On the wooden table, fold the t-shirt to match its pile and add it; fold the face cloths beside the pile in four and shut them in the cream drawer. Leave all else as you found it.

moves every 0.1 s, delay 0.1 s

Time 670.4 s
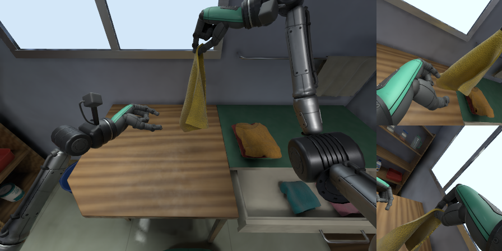C545 R509536360456587520420452536000t514542623i517552625m506545563r490543556l478542551e570566290 L477580334586546523526500403033t515486624i515421625m506456574r490460566l479461560e409597230 E500541

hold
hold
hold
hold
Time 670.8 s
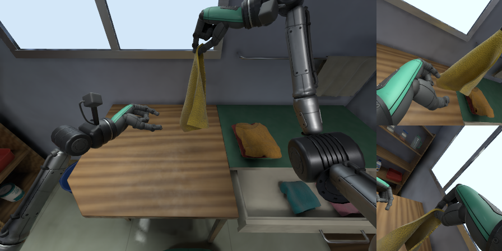C545 R509536360456587520420452536000t514542623i517552625m506545563r490543556l478542551e570566290 L477580334586546523526500403033t515486624i515421625m506456574r490460566l479461560e409597230 E500541

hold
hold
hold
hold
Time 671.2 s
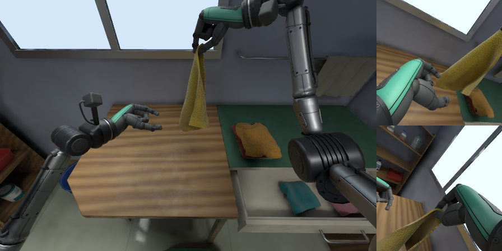C545 R509536360456587520420452536000t514542623i517552625m506545563r490543556l478542551e570566290 L477580334586546523526500403033t515486624i515421625m506456574r490460566l479461560e409597230 E500541

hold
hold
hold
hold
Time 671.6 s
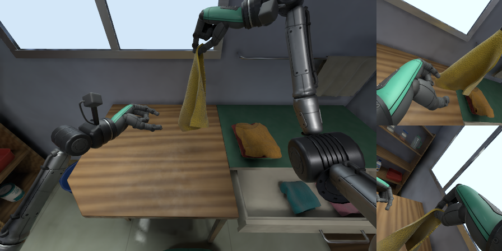C545 R509536360456587520420452536000t514542623i517552625m506545563r490543556l478542551e570566290 L477580334586546523526500403033t515486624i515421625m506456574r490460566l479461560e409597230 E500541

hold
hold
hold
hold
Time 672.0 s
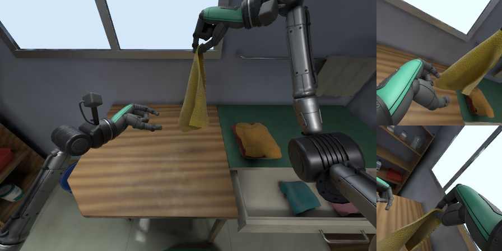C545 R509536360456587520420452536000t514542623i517552625m506545563r490543556l478542551e570566290 L477580334586546523526500403033t515486624i515421625m506456574r490460566l479461560e409597230 E500541

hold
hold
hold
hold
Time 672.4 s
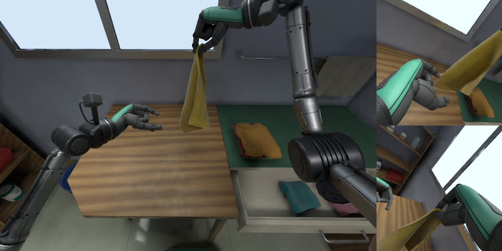C545 R509536360456587520420452536000t514542623i517552625m506545563r490543556l478542551e570566290 L477580334586546523526500403033t515486624i515421625m506456574r490460566l479461560e409597230 E500541

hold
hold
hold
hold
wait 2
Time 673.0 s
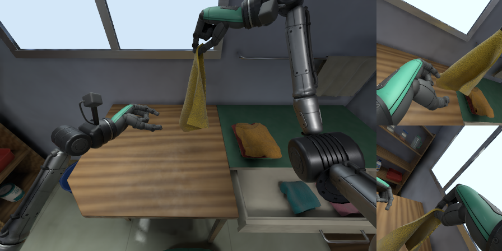C545 R509536360456587520420452536000t514542623i517552625m506545563r490543556l478542551e570566290 L477580334586546523526500403033t515486624i515421625m506456574r490460566l479461560e409597230 E500541

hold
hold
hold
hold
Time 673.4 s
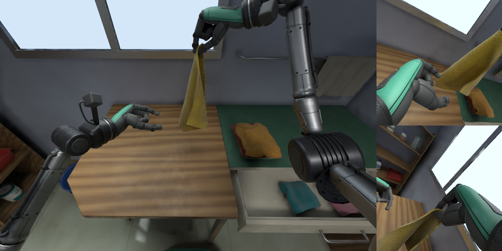C545 R509536360456587520420452536000t514542623i517552625m506545563r490543556l478542551e570566290 L477580334586546523526500403033t515486624i515421625m506456574r490460566l479461560e409597230 E500541

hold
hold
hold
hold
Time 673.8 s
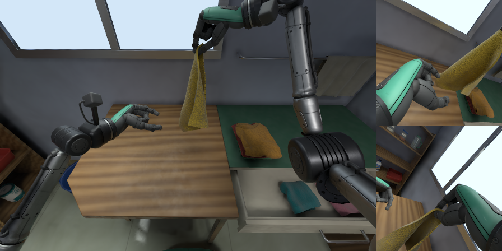C545 R509536360456587520420452536000t514542623i517552625m506545563r490543556l478542551e570566290 L477580334586546523526500403033t515486624i515421625m506456574r490460566l479461560e409597230 E500541

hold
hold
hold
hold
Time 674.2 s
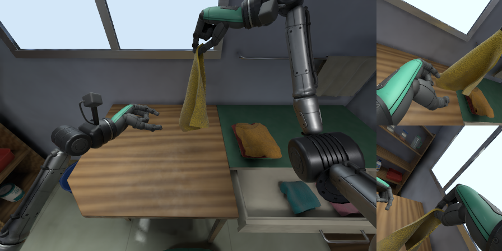C545 R509536360456587520420452536000t514542623i517552625m506545563r490543556l478542551e570566290 L477580334586546523526500403033t515486624i515421625m506456574r490460566l479461560e409597230 E500541

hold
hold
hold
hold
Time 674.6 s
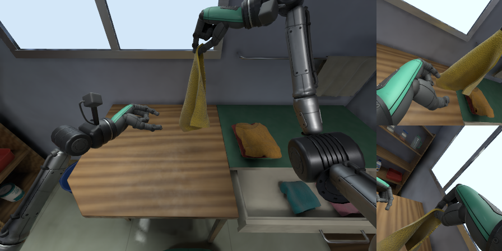C545 R509536360456587520420452536000t514542623i517552625m506545563r490543556l478542551e570566290 L477580334586546523526500403033t515486624i515421625m506456574r490460566l479461560e409597230 E500541

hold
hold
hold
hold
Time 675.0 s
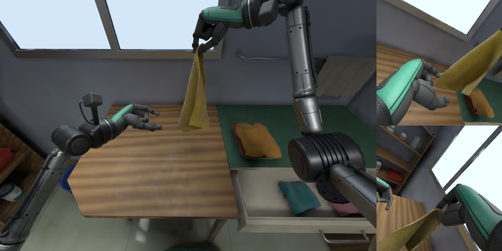C545 R509536360456587520420452536000t514542623i517552625m506545563r490543556l478542551e570566290 L477580334586546523526500403033t515486624i515421625m506456574r490460566l479461560e409597230 E500541

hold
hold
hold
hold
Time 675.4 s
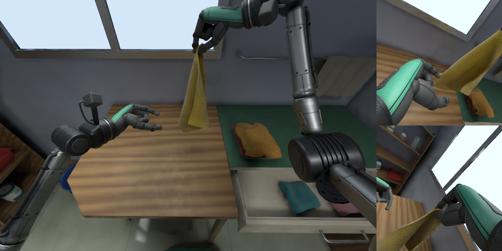C545 R509536360456587520420452536000t514542623i517552625m506545563r490543556l478542551e570566290 L477580334586546523526500403033t515486624i515421625m506456574r490460566l479461560e409597230 E500541

L505500504500503499500
L511501508500507497500i500501500
L517503511500510496500t500499500
L520504512500512496500t500499500
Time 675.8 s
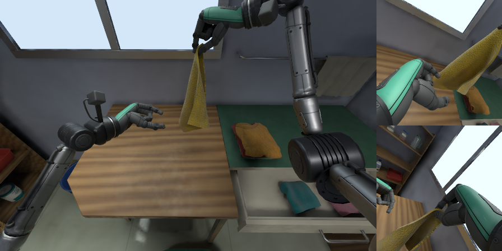C545 R509536360456587520420452536000t514542623i517552625m506545563r490543556l478542551e570566290 L480580336589543517519499402033t515486624i515421625m506456574r490460566l479461560e409597233 E500541

L521504511501512496500
L521505509501512496500i500501500
L521505507500512495500
L521506505500512495500t500498500i500502500
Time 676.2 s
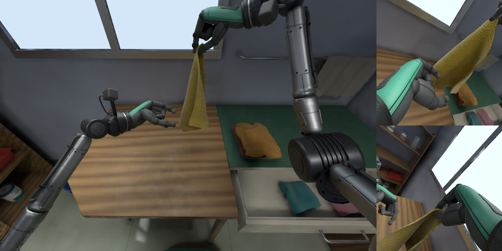C545 R509537360456588520420452536000t514542623i517552625m506545563r490543556l478542551e570566290 L490582340593538500500500400032t515485624i515422625m506456574r490460566l479461560e411596242 E500541

L522507502500508497500t500495500i500505500
L523507500500504499500t500498500i500502500
L523507498t500495500i500505500
L522507498t500488498i501511498m500500497r500500497l500500497
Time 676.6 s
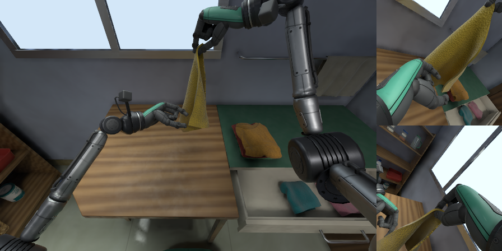C545 R509537360456588520420452536000t514542623i517552625m506545563r490543556l478542551e570566290 L500585340594534490490500401027t515482624i515425625m506456574r490460566l479461560e416597248 E500541

L517507498t500499500i500501500m500500501r500500501l501500500
L512505497i500497500m500500501r500500501l500500501
L506503498i499494501
hold
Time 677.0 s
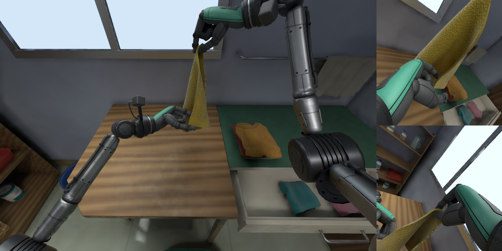C545 R509537360456588520420452536000t514542623i517552625m506545563r490543556l478542551e570566290 L506588339594534490490500401023t515479624i515427625m506456574r490460566l479461560e420598248 E500541

hold
L500499500
hold
hold
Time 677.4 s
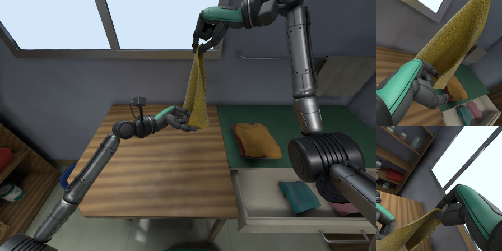C545 R509537360456587520420452536000t514542623i517552625m506545563r490543556l478542551e570566290 L506588339594534490490500401025t515481624i515426625m506456574r490460566l478461560e420598248 E500541

hold
Lt500498500i500501500
L500499501t500495499i500505499l501500499
L500499502t501484497i502516497m500500498r500500498l501500498
Lt500496500i500504500m500501500r500500499l501500500
L500499501t500499501i500501501m500500501r500500501
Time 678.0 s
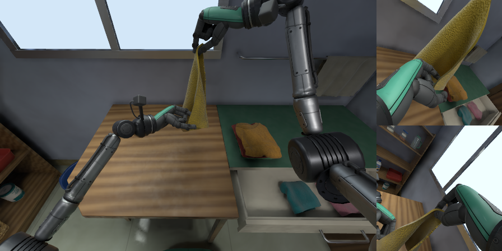C545 R509537360456587520420452536000t514542623i517552625m506545563r490543556l478542551e570566290 L506588340594534490490500401011t516472623i516435624m506457573r490460565l479461559e420598249 E500541

L500499501t500499500i500501500m500500501r500499500l500500501
Lt499502501i499500501r500500501
Lt500499500i500501500
Lt501487497i502513497m500500498r500500498l500500498
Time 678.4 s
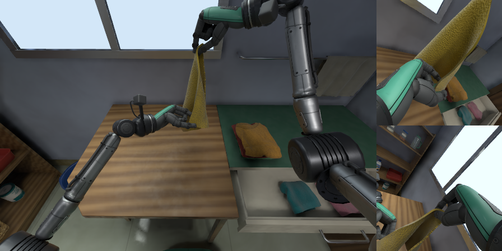C545 R509537360456587520420452536000t514542623i517552625m506545563r490543556l478542551e570566290 L506588340594534490490500401012t515473624i515434625m506457574r490460566l479461560e420598249 E500541

Lt500499500i500502500m500499500r500500499l500501500
Lt500494499i500506499l500500499
Lt501488496i501512496m500500497r500500498l500499498
Lt499500501i499499501m500500501r500500501l500500501
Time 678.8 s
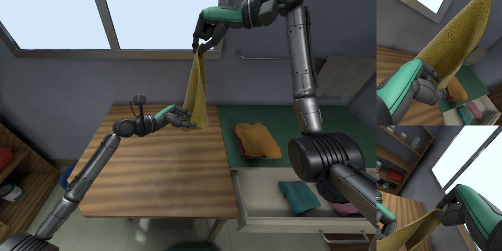C545 R509536360456587520420452536000t514542623i517552625m506545563r490543556l478542551e570566290 L506588340594534490490500401004t515467623i516440624m506456574r490460565l479461559e420598249 E500541

Lt500496499i500505499m500501500r499500500l501500500
Lt501487496i502513495m500500497r500499498l501500498
Lt502481493i504520492m500500497r500500497
Lt503476489i505524488m500500497r500500497
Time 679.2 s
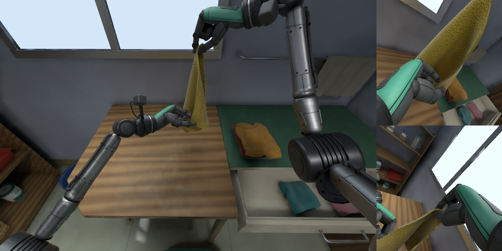C545 R509537360456587520420452536000t514542623i517552625m506545563r490543556l478542551e570566290 L506588340594534490490500401000t516463623i516445624m506456571r490459563l479461557e420598249 E500541

Lt503473487i505527486m500500497r500500497l500500498
Lt502470486i503528484l500500498
Lt503470485i505529483m500500497r500500497l500499498
Lt504469485i506530483m500500497r500499497l501499498
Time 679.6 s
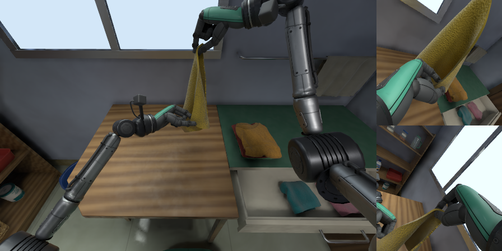C545 R509537360456587520420452536000t514542623i517552625m506545563r490543556l478542551e570566290 L506588340594534490490500401000t515462623i516445624m506456568r490460560l479460554e420598249 E500541

Lm500500497l500499498
Li506531483m500500497r500499498l500499498
Lt504469484m500499498
Lt504468484i506532482m500499498r500499498l500499499
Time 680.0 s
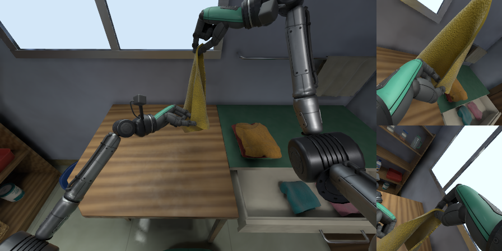C545 R509536360456587520420452536000t514542623i517552625m506545563r490543556l478542551e570566290 L506588340594534490490500401000t516462623i517445624m507456564r490459557l478459552e420598249 E500541

hold
Lr499499499
Lt504467483i506532481r499499499
hold
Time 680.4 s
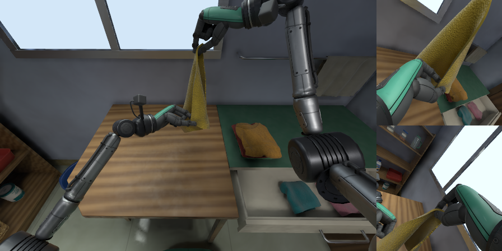C545 R509537360456587520420452536000t514542623i517552625m506545563r490543556l478542551e570566290 L506588340594534490490500401000t516462623i517445625m507455563r490458556l478458551e420598249 E500541

Lr500499500
hold
hold
hold
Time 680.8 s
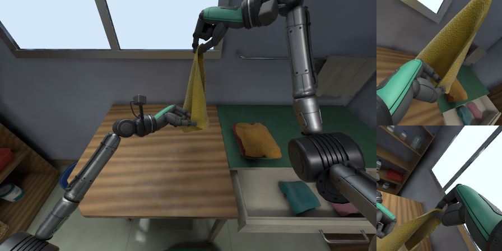C545 R509537360456587520420452536000t514542623i517552625m506545563r490543556l478542551e570566290 L506588340594534490490500401000t516462623i517445625m507455563r490457556l478458551e420598249 E500541

hold
hold
hold
hold
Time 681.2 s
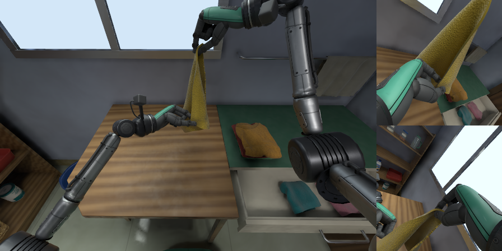C545 R509537360456587520420452536000t514542623i517552625m506545563r490543556l478542551e570566290 L506588340594534490490500401000t516462623i517445625m507455563r490457556l478458551e420598249 E500541

hold
hold
hold
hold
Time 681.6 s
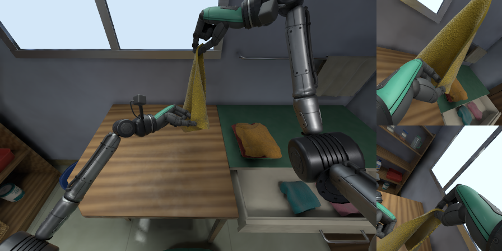C545 R509537360456587520420452536000t514542623i517552625m506545563r490543556l478542551e570566290 L506588340594534490490500401000t516462623i517445625m507455563r490457556l478458551e420598249 E500541

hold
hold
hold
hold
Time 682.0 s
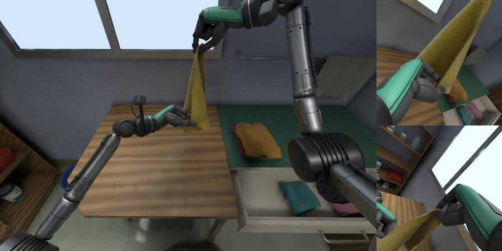C545 R509537360456587520420452536000t514542623i517552625m506545563r490543556l478542551e570566290 L506588340594534490490500401000t516462623i517445625m507455563r490457556l478458551e420598249 E500541

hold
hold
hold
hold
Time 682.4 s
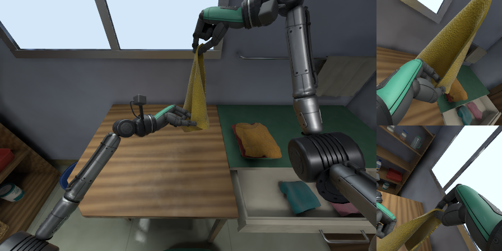C545 R509537360456587520420452536000t514542623i517552625m506545563r490543556l478542551e570566290 L506588340594534490490500401000t516462623i517445625m507455563r490457556l478458551e420598249 E500541

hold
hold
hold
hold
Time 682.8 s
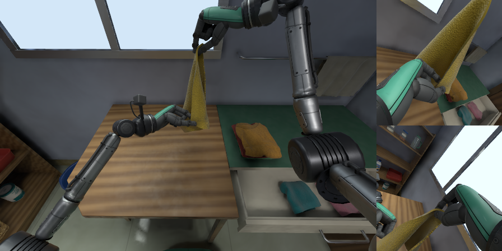C545 R509537360456587520420452536000t514542623i517552625m506545563r490543556l478542551e570566290 L506588340594534490490500401000t516462623i517445625m507455563r490457556l478458551e420598249 E500541

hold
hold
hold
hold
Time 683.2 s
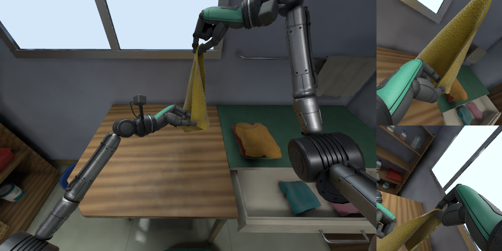C545 R509537360456587520420452536000t514542623i517552625m506545563r490543556l478542551e570566290 L506588340594534490490500401000t516462623i517445625m507455563r490457556l478458551e420598249 E500541

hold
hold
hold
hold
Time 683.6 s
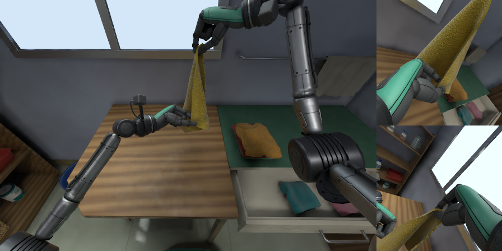C545 R509537360456587520420452536000t514542623i517552625m506545563r490543556l478542551e570566290 L506588340594534490490500401000t516462623i517445625m507455563r490457556l478458551e420598249 E500541

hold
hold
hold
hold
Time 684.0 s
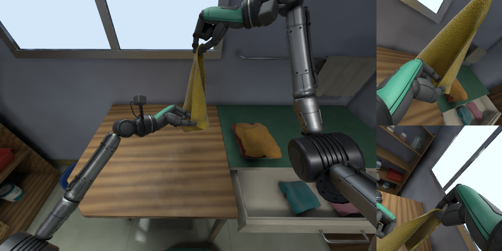C545 R509537360456587520420452536000t514542623i517552625m506545563r490543556l478542551e570566290 L506588340594534490490500401000t516462623i517445625m507455563r490457556l478458551e420598249 E500541

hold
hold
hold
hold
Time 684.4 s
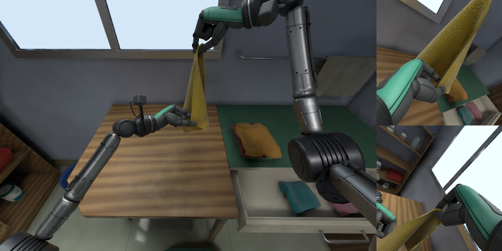C545 R509537360456587520420452536000t514542623i517552625m506545563r490543556l478542551e570566290 L506588340594534490490500401000t516462623i517445625m507455563r490457556l478458551e420598249 E500541

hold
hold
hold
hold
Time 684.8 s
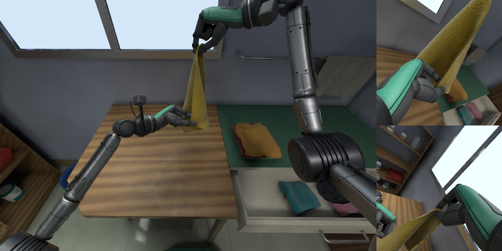C545 R509537360456587520420452536000t514542623i517552625m506545563r490543556l478542551e570566290 L506588340594534490490500401000t516462623i517445625m507455563r490457556l478458551e420598249 E500541

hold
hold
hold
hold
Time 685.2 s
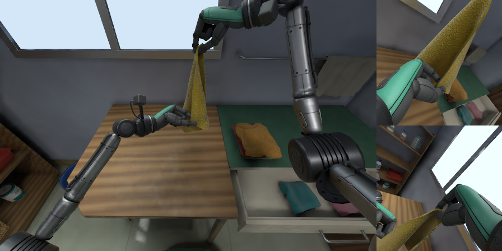C545 R509537360456587520420452536000t514542623i517552625m506545563r490543556l478542551e570566290 L506588340594534490490500401000t516462623i517445625m507455563r490457556l478458551e420598249 E500541

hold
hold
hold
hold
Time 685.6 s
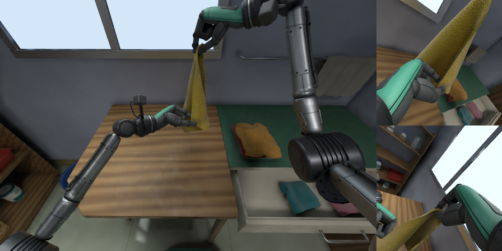C545 R509537360456587520420452536000t514542623i517552625m506545563r490543556l478542551e570566290 L506588340594534490490500401000t516462623i517445625m507455563r490457556l478458551e420598249 E500541

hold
R503501498499503500500 L493499498501500503500
R506503495497506500500 L486498496502499507500
R508505492496510500500 L480498494502498510500
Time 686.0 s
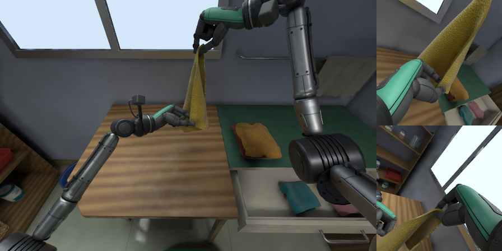C545 R510537359457588520422452539000t514542623i517552625m506545563r490543556l478542551e571567290 L504588340592537491490500400000t516462623i517445625m507455563r490457556l478458551e419598249 E500541

R509506489495512500500 L477497493503498512500
R510508488495513500500 L475496493503499513500
R509510489495513499500 L476496493503499513500
R509511489494513499500 L477495494503499513500
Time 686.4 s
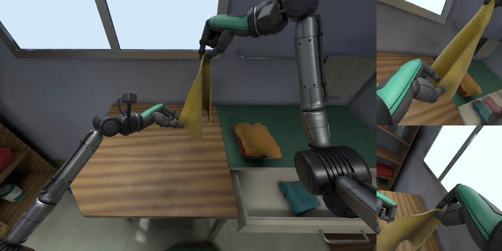C545 R514540355460589522430455556000t514542623i517552625m506545563r490543556l478542551e575572286 L494587337585553495493503400000t516462623i517445625m507455563r490457556l478458551e411595247 E500541

R508512488494513500500 L478493494503499513500
R507512488494513500500 L478491495503499513500
R507513487495513499500 L478491495503498513500
R506515487495513499500 L480491495503498513500
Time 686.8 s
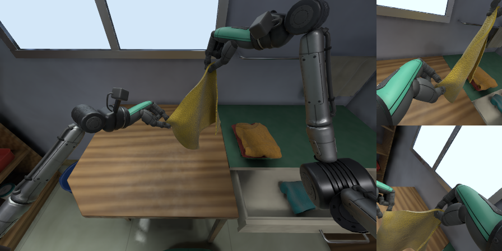C545 R518546350465591521443461572000t514542623i517552625m506545563r490543556l478542551e578577281 L484585335573569500494506400000t516462623i517445625m507455563r490457556l478458551e403590246 E500541

R505516486494513499500 L481490496503499514500
R504516486494513499500 L482489497503499514500
R503516487494513500500 L483488496503499513500
R502518486494513500500 L483488496503498513500
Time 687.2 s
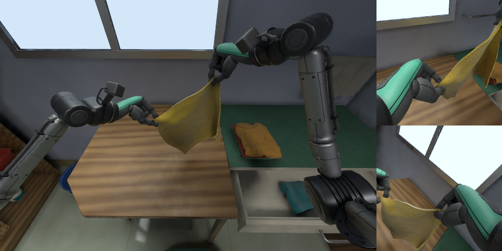C545 R520553344470593521458468585000t514542623i517552625m506545563r490543556l478542551e580582276 L475581333557582505495510401000t516462623i517445625m507455563r490457556l478458551e397584247 E500541

R502519485495513499500 L484487497503498513500
R501519485495513499500 L486486497503499513500
R499519486494513499500 L488486497503499513500
R498520486494513499500 L489486498503498513500
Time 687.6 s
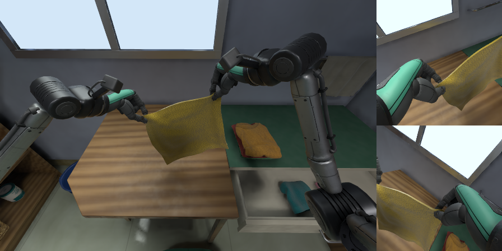C545 R521561338474595519476475594000t514542623i517552625m506545563r490543556l478542551e581586271 L468576332540591511495514401000t516462623i517445625m507455563r490457556l478458551e393578250 E500541

R497520485494513499500 L489486498503498513500
R497516487496511499500 L492488498502499511500
R498512491497508500500 L495491498502500507500
R499506496498504500500 L498495499501500504500
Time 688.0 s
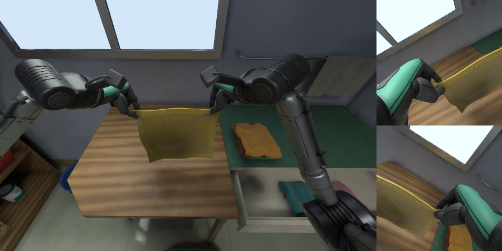C545 R520568333477596517492481598000t514542623i517552625m506545563r490543556l478542551e580590267 L463571332525596515495517402000t516462623i517445625m507455563r490457556l478458551e392573254 E500541

R499502499 L499498500
hold
R500500500
hold
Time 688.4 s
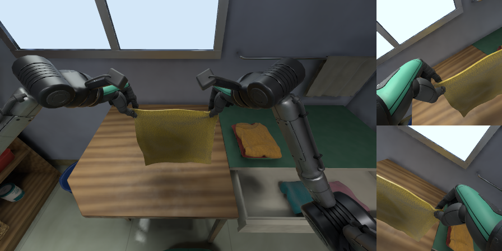C545 R519570331478596516495482598000t514542623i517552625m506545563r490543556l478542551e579590267 L463570331521596516494517402000t516462623i517445625m507455563r490457556l478458551e392572255 E500541

hold
hold
R500500500
hold
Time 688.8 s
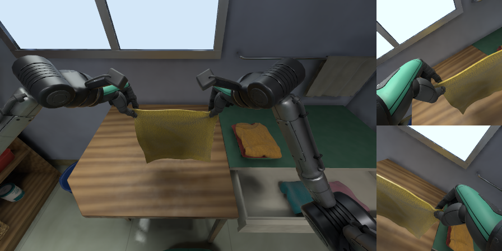C545 R519570331478596516495482598000t514542623i517552625m506545563r490543556l478542551e579591267 L463570331522596516494517402000t516462623i517445625m507455563r490457556l478458551e392572256 E500541

hold
R500500499
hold
hold
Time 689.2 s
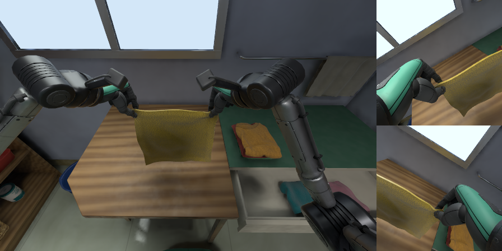C545 R519570331478596516495482598000t514542623i517552625m506545563r490543556l478542551e579591267 L463570331522596516494517402000t516462623i517445625m507455563r490457556l478458551e392572256 E500541

hold
hold
hold
hold
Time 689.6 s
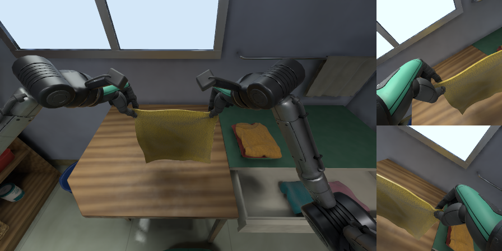C545 R519570331478596516495482598000t514542623i517552625m506545563r490543556l478542551e579591266 L463570331522596516494517402000t516462623i517445625m507455563r490457556l478458551e392572256 E500541

hold
hold
hold
hold
